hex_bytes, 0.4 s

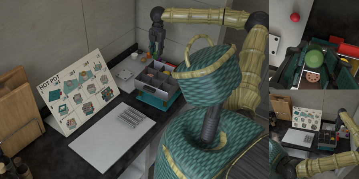R 118 899 1327, 0 100 1, 82 1 -57, 34. Base. Camera 1121, 0 67 74, 100 1 0

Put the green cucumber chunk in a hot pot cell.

69790B9938048077CFC84800800800
